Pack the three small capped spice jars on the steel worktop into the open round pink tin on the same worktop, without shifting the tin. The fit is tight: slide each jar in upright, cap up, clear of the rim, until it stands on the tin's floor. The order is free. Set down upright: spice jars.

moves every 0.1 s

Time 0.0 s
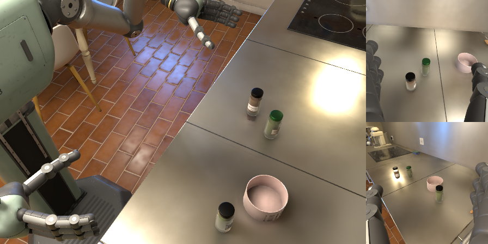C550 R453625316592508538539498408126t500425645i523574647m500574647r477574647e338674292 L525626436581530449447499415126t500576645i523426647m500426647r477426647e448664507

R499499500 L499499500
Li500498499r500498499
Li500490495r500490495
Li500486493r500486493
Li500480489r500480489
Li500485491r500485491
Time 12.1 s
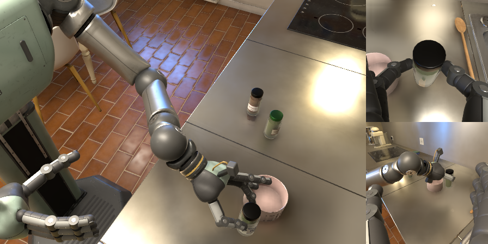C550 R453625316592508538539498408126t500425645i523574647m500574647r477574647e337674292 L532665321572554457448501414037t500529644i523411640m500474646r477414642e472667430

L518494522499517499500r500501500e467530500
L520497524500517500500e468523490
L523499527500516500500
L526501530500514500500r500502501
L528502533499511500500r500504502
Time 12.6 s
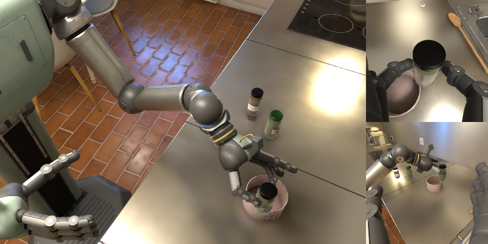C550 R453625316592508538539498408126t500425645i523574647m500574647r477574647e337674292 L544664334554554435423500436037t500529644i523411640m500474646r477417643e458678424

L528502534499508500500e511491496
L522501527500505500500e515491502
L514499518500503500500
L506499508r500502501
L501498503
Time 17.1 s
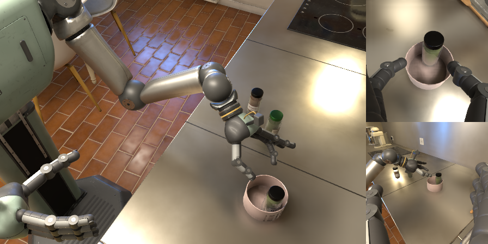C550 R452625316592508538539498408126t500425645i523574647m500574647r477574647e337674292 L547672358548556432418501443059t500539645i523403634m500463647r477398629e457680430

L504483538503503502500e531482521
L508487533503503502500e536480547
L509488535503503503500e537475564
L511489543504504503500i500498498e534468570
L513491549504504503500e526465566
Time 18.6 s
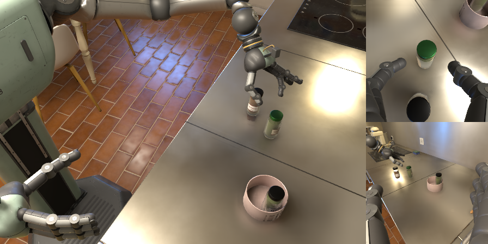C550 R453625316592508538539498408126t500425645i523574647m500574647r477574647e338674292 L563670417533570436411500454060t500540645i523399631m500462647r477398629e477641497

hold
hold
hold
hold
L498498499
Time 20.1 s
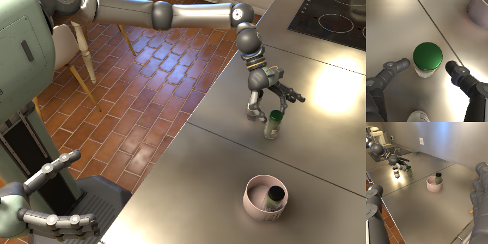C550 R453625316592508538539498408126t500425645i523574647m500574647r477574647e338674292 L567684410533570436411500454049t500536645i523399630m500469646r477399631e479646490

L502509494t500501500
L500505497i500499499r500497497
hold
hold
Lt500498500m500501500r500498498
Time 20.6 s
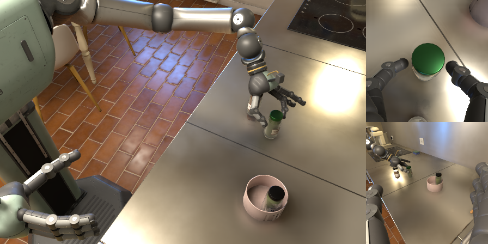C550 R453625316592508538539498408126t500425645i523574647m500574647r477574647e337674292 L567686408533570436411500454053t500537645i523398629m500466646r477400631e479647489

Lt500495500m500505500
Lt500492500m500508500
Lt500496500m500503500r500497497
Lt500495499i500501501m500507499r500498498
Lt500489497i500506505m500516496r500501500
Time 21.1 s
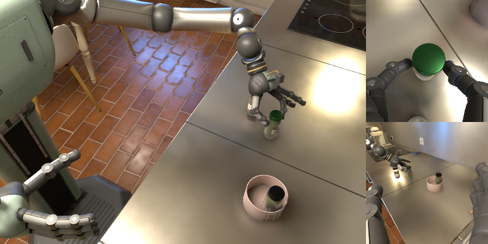C550 R453625316592508538539498408126t500425645i523574647m500574647r477574647e337674292 L567686408533570436411500454041t500531645i523398630m500472646r477401633e479647489

Lt500483495m500525492r500503503
Lt500483495i500506505m500524492r500505504
Lt500482495i500506505m500524492r500505503
Li500507505r500505503
Li500507505r500505503
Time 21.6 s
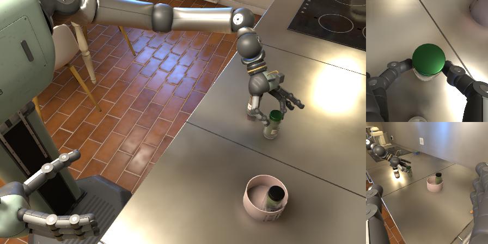C550 R453625316592508538539498408126t500425645i523574647m500574647r477574647e337674292 L567686408533570436411500454037t500529644i523408638m500474646r477410639e479647489

Li500507504r500507504
Li500507504r500507504
L499498500i500506504r500507504
L499492500i500506503r500506503
L498484500
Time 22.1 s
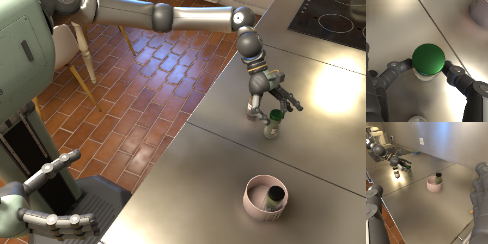C550 R453625316592508538539498408126t500425645i523574647m500574647r477574647e337674292 L568684408533570436411500454037t500529644i523418644m500474646r477419644e479647489

L498470500
L498459500i500503501m500525491r500503501
L497451497
L495450491500501500500e513476495
L492459477e513478491
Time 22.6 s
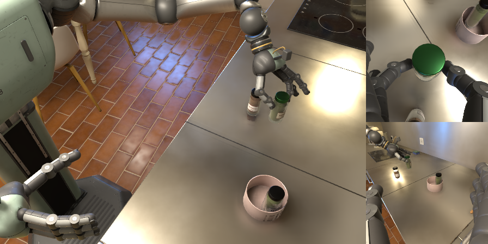C550 R453625316592508538539498408126t500425645i523574647m500574647r477574647e337674292 L567662406533570436411500454037t500529644i523421645m500474646r477423645e484639488

L489470464500501500500e513486483
L486481454500502500500e513490479
L485488451e512494477
L484491450499501500500
L485492450499501500500
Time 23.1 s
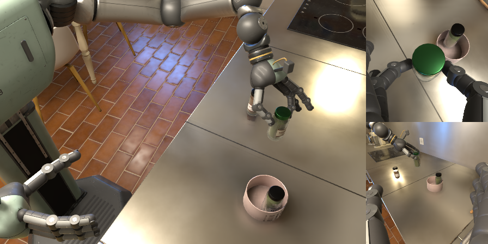C550 R453625316592508538539498408126t500425645i523574647m500574647r477574647e338674292 L559654380532569435410500456037t500529644i523421645m500474646r477423645e490634477

L485493451
L485496452500501500500
L485498454
L487499458
L490500469
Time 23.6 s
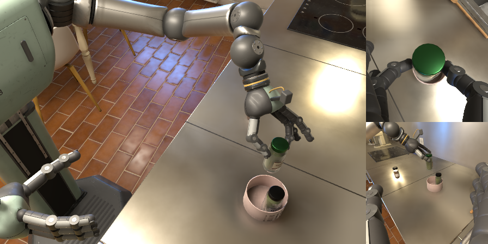C550 R453625316592508538539498408126t500425645i523574647m500574647r477574647e337674292 L552653356531570435410500457037t500529644i523421645m500474646r477423645e494634459

L493499482
L496499493
hold
hold
hold
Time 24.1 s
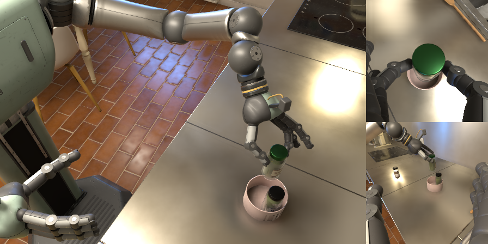C550 R453625316592508538539498408126t500425645i523574647m500574647r477574647e337674292 L551653352531569435410500457037t500529644i523421645m500474646r477423645e494635455

hold
hold
L499499501
hold
hold
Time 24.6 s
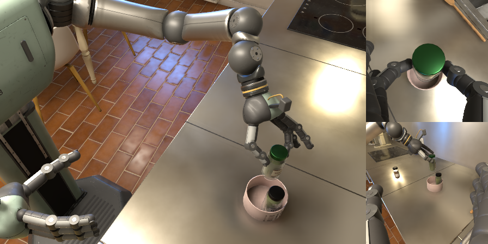C550 R453625316592508538539498408126t500425645i523574647m500574647r477574647e337674292 L551653352531569435410500457037t500529644i523421645m500474646r477423645e494635456

L500504503
L501510505
L501515506
L501517505
L500520504
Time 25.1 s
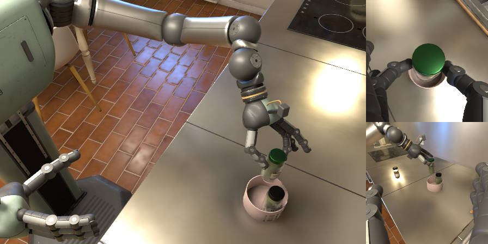C550 R453625316592508538539498408126t500425645i523574647m500574647r477574647e337674292 L552661354531569435410500457037t500529644i523421645m500474646r477423645e493638458

L499521502
L499519501
L499514500
L499506500
L498502501
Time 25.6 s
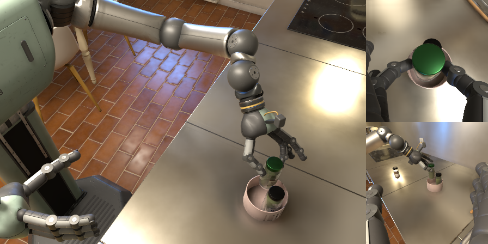C550 R453625316592508538539498408126t500425645i523574647m500574647r477574647e337674292 L552669354531570435410500457037t500529644i523421645m500474646r477423645e491643459

hold
L499498501
hold
hold
hold
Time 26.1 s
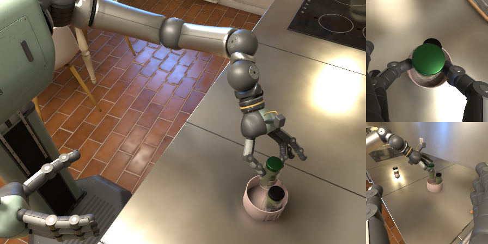C550 R453625316592508538539498408126t500425645i523574647m500574647r477574647e337674292 L552669354531569435410500457037t500529644i523421645m500474646r477423645e491643459

L499498500
hold
hold
hold
L498504501
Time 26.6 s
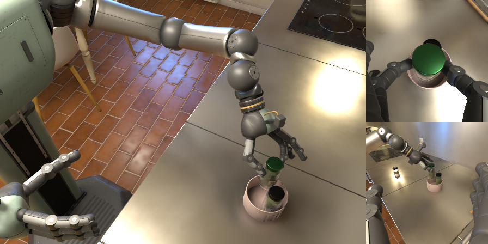C550 R453625316592508538539498408126t500425645i523574647m500574647r477574647e337674292 L552669354531569435410500457037t500529644i523421645m500474646r477423645e491643459

L498510501499500499500
L500514502
L502516502500500499500
L504517501e498503501
L504517500
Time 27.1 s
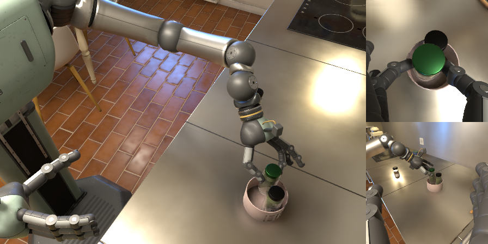C550 R453625316592508538539498408126t500425645i523574647m500574647r477574647e337674292 L554677354532569435410501457037t500529644i523421645m500474646r477423645e489646461

L504515501
L502514501
L502509501
L500506501
L499504501
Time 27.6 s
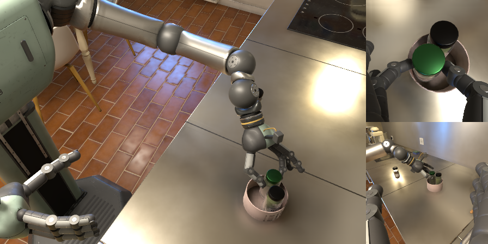C550 R453625316592508538539498408126t500425645i523574647m500574647r477574647e337674292 L555684354532569435410501457037t500529644i523421645m500474646r477423645e488648461

L499504501
hold
hold
hold
L499499500
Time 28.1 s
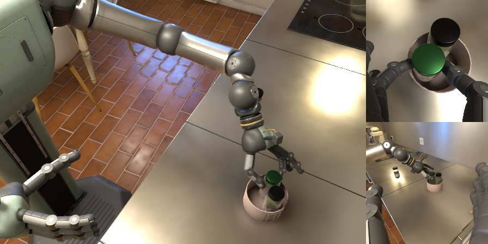C550 R453625316592508538539498408126t500425645i523574647m500574647r477574647e337674292 L555685354532569435410501457037t500529644i523421645m500474646r477423645e488649461

L499501500
L499502501
L499499501
hold
hold
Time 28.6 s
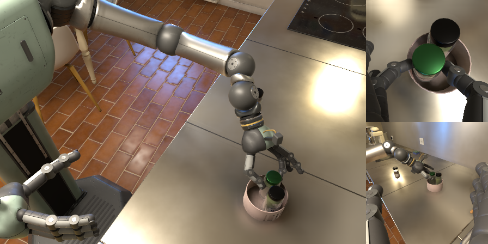C550 R453625316592508538539498408126t500425645i523574647m500574647r477574647e337674292 L555685354532569435410501457037t500529644i523421645m500474646r477423645e488649460

hold
hold
hold
L499499501t500484496m500524492
Lt500492499m500512497
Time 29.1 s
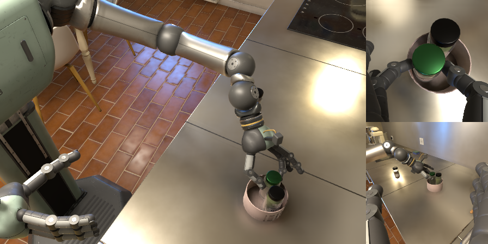C550 R453625316592508538539498408126t500425645i523574647m500574647r477574647e337674292 L555685354532569435410501457038t500529644i523421645m500474646r477423645e488649460

Lt500500499m500500501
Lt500501500m500499500
hold
Lm500500499
Lt500501500m500499500
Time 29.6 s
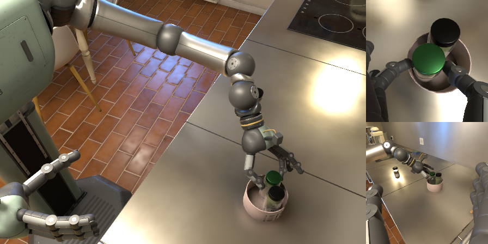C550 R453625316592508538539498408126t500425645i523574647m500574647r477574647e337674292 L555685354532569435410501457042t500531645i523421645m500472646r477423645e488649460

Lt500503500m500497500
L499499501t500504500m500497500
Lt500503500i500498499r500498499
Li500488494m500498500r500488494
Li500483490r500486492
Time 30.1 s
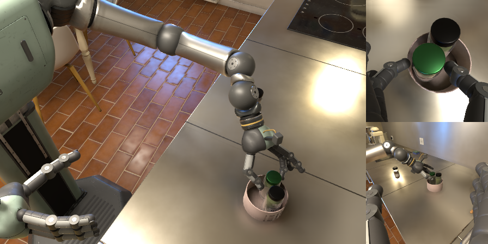C550 R453625316592508538539498408126t500425645i523574647m500574647r477574647e337674292 L555685354532569435410501457048t500534644i523415642m500468646r477416642e488649460

Li500484490r500486492
Li500488491r500487491
Li500492493r500490492
Li500495495m500499500r500492494
L497496504500499500500t500503500i500497497m500496500r500495496
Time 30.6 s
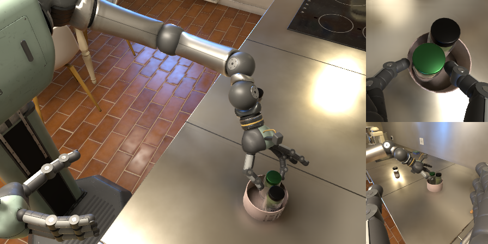C550 R453625316592508538539498408126t500425645i523574647m500574647r477574647e337674292 L555685354532569435410501457049t500534644i523400631m500468646r477400631e488649460

L495491508500498500500
L491483517499496499500i500499500
L488475527499494499500m500499500
L487474534499492499500t500503500m500497500
L489479535499489499500
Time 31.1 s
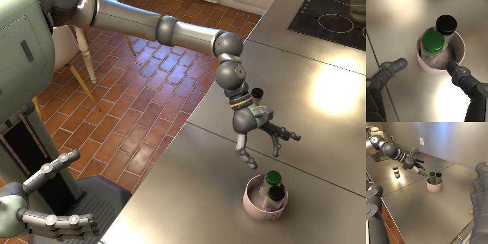C550 R453625316592508538539498408126t500425645i523574647m500574647r477574647e337674292 L550675367540567438415502447057t500538644i523397629m500463646r477398629e485648472

L492487531499486499500e490504522
L495491526499484498500e484525503
L496495527499482498500e476546485
L497498531499481498500i500500499e470553474
L498499535499481498500e468549468
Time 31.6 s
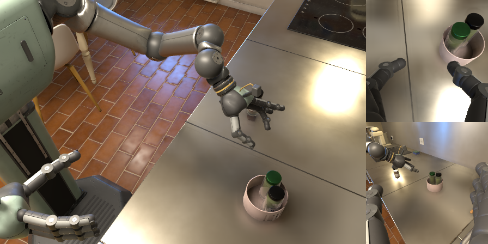C550 R453625316592508538539498408126t500425645i523574647m500574647r477574647e337674292 L549671383560564452436503423059t500539644i523399631m500462646r477398629e475664472

L497499536499481498500i500499499e468542465
L496499536499481498500e470534465
L497498534500481498500i500497498e474525472
L497498533500481498500i500497497e476519479
L497497533499481498500i500498498e478515491
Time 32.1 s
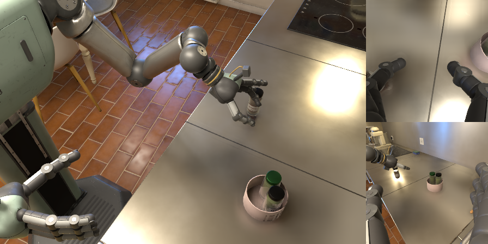C550 R453625316592508538539498408126t500425645i523574647m500574647r477574647e337674292 L548669401576560474466503406060t500539644i523398630m500462646r477398629e459681458

L497497533499481498500e482510509
L497496532499481498500e489502527
L497496528499481498500e499493541
L497496521499482497500e508484546
L497500525499485498500e503484545
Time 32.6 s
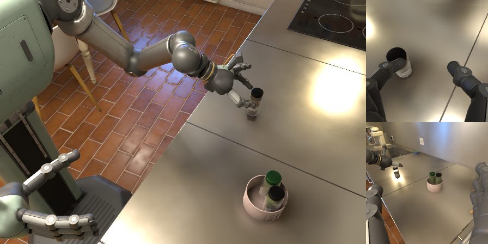C550 R453625316592508538539498408126t500425645i523574647m500574647r477574647e337674292 L547668415582557498497501400060t500539644i523397629m500462646r477398629e455681471

L497503537499489498500e490490542
L496504537499493499500e485494536
L496502526499496499500e488493527
L497501514e495494519
L499501505500499499500e500496509
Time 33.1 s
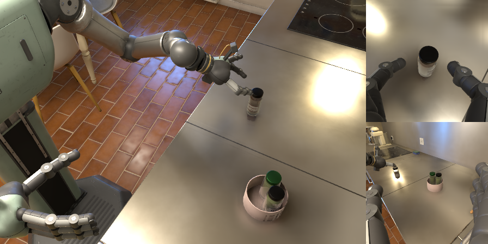C550 R453625316592508538539498408126t500425645i523574647m500574647r477574647e337674292 L546670431582556508509500400060t500539644i523397629m500462646r477398629e449678488

Le503498502
hold
hold
hold
hold
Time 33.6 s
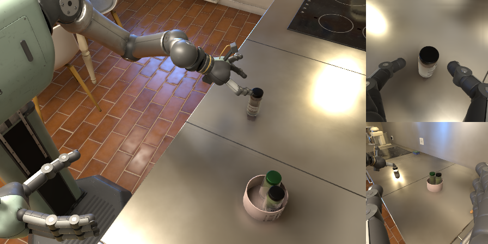C550 R453625316592508538539498408126t500425645i523574647m500574647r477574647e338674292 L546671431583556508510500400060t500539644i523397629m500462646r477398629e449677488

hold
hold
hold
L501505500
L505511499t500499501m500502501
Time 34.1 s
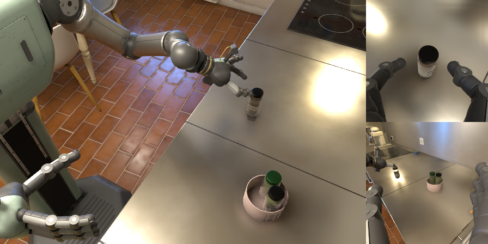C550 R453625316592508538539498408126t500425645i523574647m500574647r477574647e338674292 L547672430583556508510500400060t500539644i523397629m500462646r477398629e450676490

L511518499t500499500m500503500e511476525
L515524499t500493500i500503502m500510499r500502502e512474524
L514524500t500498500i500499500m500502500r500500499
L511519501t500495500i500500501m500506500r500501501
L508514501t500501500i500498499m500497500r500499499e504493504
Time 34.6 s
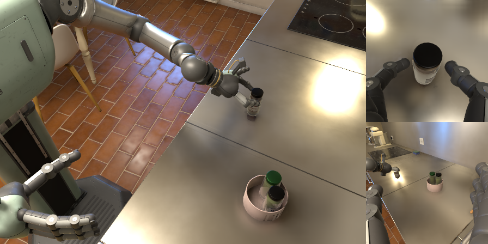C550 R453625316592508538539498408126t500425645i523574647m500574647r477574647e338674292 L554684431583556509510500401049t500535645i523397629m500468646r477400632e456664500

L505510501m500497500r500497497
hold
L500500500
Lr500497497
Lt500497500m500503500r500498498
